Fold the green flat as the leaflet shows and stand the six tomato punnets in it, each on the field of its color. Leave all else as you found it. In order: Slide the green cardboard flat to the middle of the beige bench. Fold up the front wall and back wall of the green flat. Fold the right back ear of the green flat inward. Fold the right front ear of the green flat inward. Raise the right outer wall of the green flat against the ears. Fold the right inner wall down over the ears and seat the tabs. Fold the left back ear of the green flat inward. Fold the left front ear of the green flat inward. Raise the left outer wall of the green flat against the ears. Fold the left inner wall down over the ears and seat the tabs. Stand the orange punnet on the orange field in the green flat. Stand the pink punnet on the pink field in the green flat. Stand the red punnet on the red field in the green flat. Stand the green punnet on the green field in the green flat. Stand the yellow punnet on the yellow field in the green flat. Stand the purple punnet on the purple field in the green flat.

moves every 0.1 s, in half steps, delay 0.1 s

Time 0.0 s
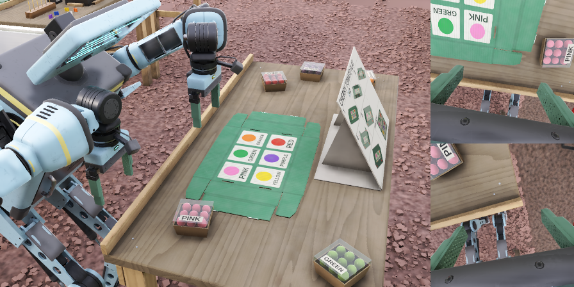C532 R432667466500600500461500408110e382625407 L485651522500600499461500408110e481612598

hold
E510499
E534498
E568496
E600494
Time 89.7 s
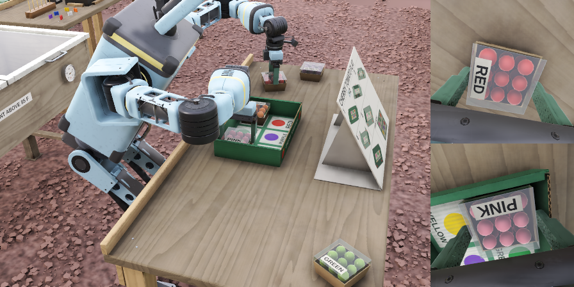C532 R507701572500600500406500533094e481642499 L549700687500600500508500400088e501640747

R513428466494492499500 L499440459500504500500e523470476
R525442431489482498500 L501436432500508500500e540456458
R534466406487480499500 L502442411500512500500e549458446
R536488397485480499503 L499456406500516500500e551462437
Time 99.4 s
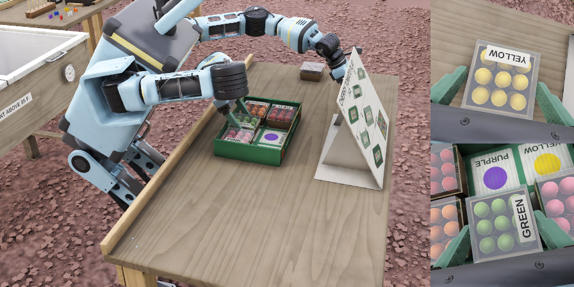C532 R514701597553582481466500406088e501632535 L624701648554583482469500405100e531645702

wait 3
R500500500
hold
hold
R500464500 L496480501
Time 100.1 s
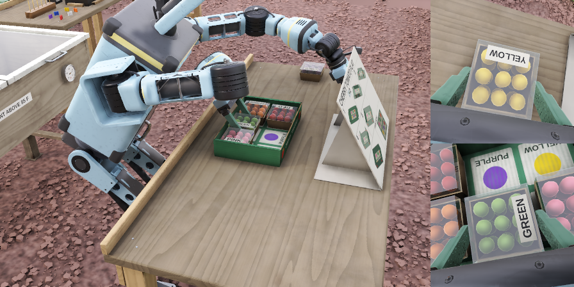C532 R514702597553582481466500406095e501632535 L623701648554583483469500405088e531645702

R497430497500500502500 L486456501
R490420474504504507500 L461432499
R485428444507508515500 L432424497500502500500
R480446422510508516500 L415428497
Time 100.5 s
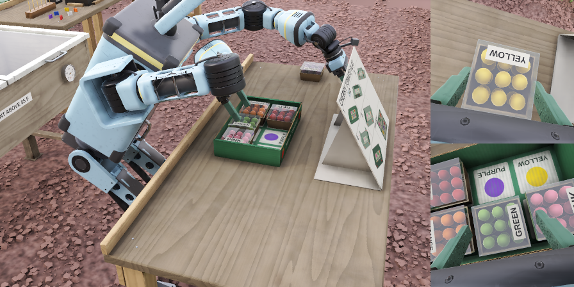C532 R512688593550585481464500407095e498626530 L617690649554582483469500405088e530641706

R477464411510508516500e434492392 L408442492e469458554
R477476407508508519500e426502394 L407466472e479468532
R474482405508510519500e419512399 L408488447e492478508
R476484403508510517500e413518405 L416500427500502500500e505484485
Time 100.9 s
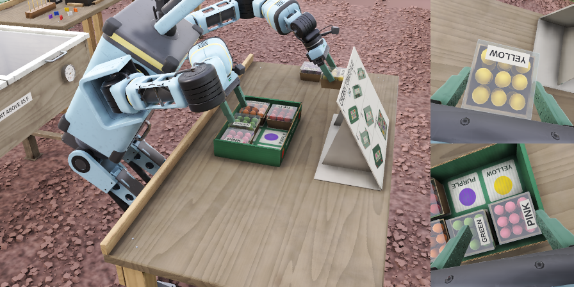C532 R507680574536592485458502409095e483624507 L598680644554582482469500405088e524632717

R476482403508508517500e407522415 L422500417e513484466
R476482405508508519500e403524426 L427500414500502502500e518482453
R476484405508510519500e404526438 L429500414e519484447
R476482405508510517500e404526448 L431498413500502500500e519484438
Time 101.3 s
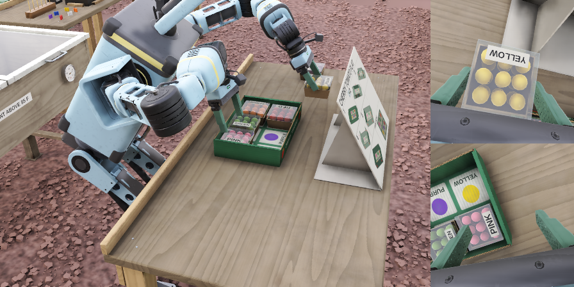C532 R502676552523597490452502412095e463629488 L581680626553583482468500405088e526628711

R476482403508510517500e408526457 L430498411e515484433
R476482405508510519500e417524468 L431500413500502500500e514484425
R474484405508508519500e425524476 L431500413e511486422
R474482405508508517500e432522483 L433498413e507488416
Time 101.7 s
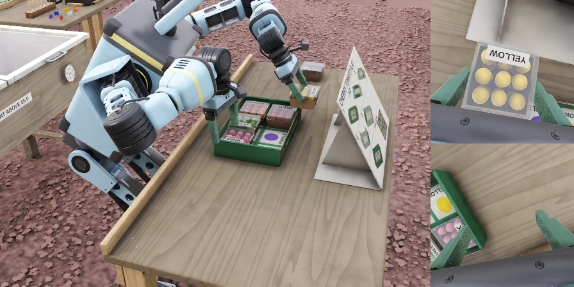C532 R497672531509599496446501416095e443634478 L565680607553582482467500406088e529625696

R477484411508508517500e446518488 L433500413500502500500e503490413
R486490446505506511500 L433500413e498490410
R496496482 L433498413e493494407
L431498413498502500500e487496407
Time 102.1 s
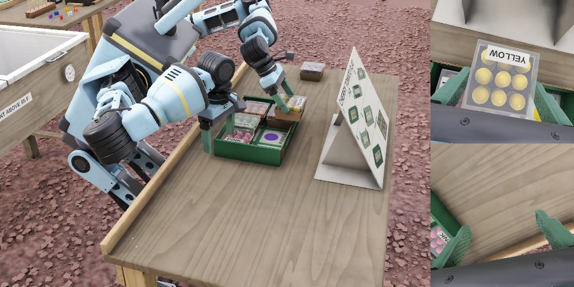C532 R493669516500600501442500419095e431638475 L550680587553582481466501406088e530623676

L431502413e480496406
L433508413
L439514420500502500500
R500502500 L462512451
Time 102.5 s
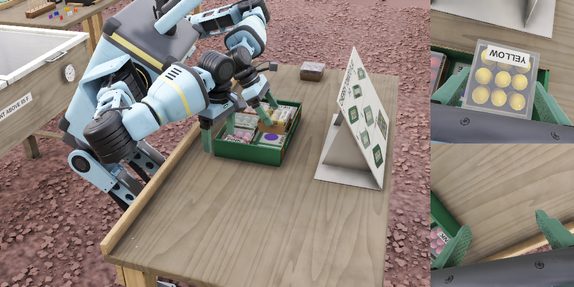C532 R493669516500600500442500419095e431638475 L535682568553583480465500406088e526622655

hold
L500500502
hold
L498500500
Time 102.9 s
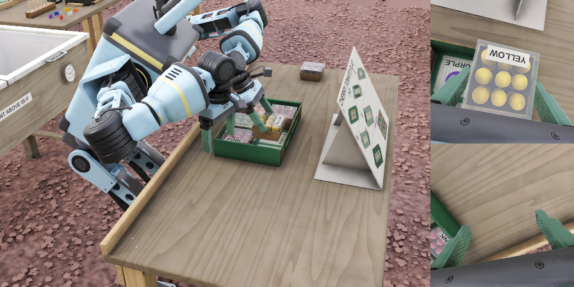C532 R493669516500600500442500419095e431638475 L532683565553583480465500406088e523623648

L495506503
L491516506500498500500
L495532505
L498544500
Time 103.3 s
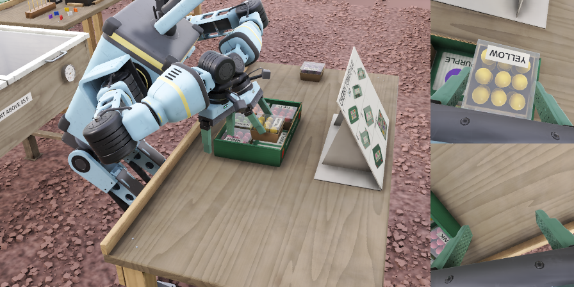C532 R493669516500600500442500419095e431638475 L531685565553583480466500406088e524624648

L498550498
L498548498
L500538498
L501526496
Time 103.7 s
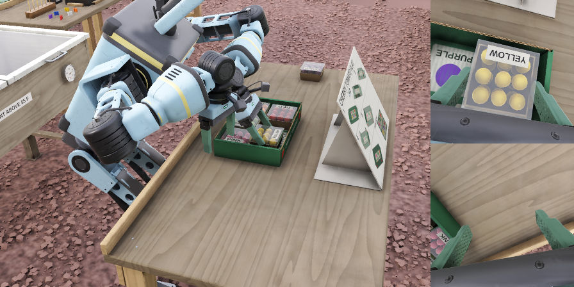C532 R493669516500600500442500419095e431638475 L530696565553583481466500406088e525629647

L500516498
L500512498500500500507
hold
L498502498
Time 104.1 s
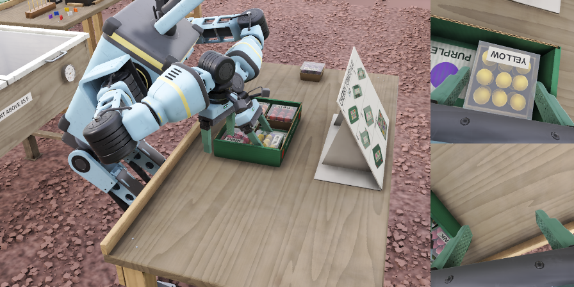C532 R493669516500600500442500419095e431638475 L531700564553583481466500406094e525632645

hold
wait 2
L498468498
L501436504500498500500
L516428535499486504500
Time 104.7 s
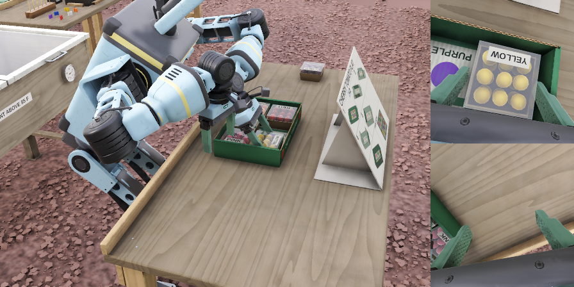C532 R493669516500600500442500419095e431638475 L530697564553583480466500406095e525631646

L530442569496476509500
L541466591494472512500
L543488599495470513503
L541498599495470513500e517496591
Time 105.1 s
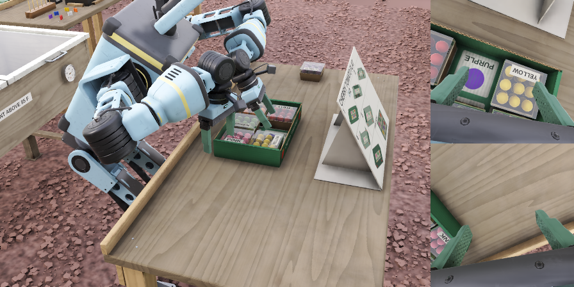C532 R493669516500600500442500419095e431638475 L536685577551585486480496402095e528624659

L541502599496470511504
L544500601496470511500
L544500601495470513500
L544502601495470513500
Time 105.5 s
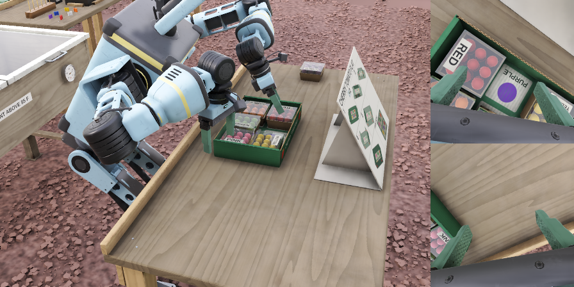C532 R493669516500600500442500419095e431638475 L546685599545589493503491400099e531625679

L541502599496470511503
L543500599496470511500e486506583
L543502599495472513500e482508582
L544500601495472513500e479512579
